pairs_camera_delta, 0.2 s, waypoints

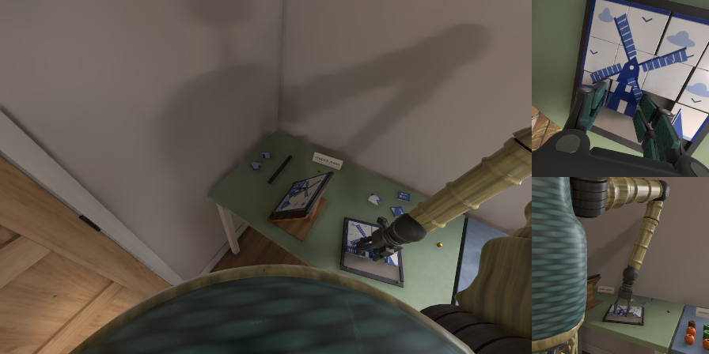R 398 289 857, -19 58 79, 94 34 -2, 56. Camera 883, 0 -64 -77

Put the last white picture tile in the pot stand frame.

position x=-4 y=+0 z=-1 rotation rx=+0.1 ry=+0.1 rz=+0.0
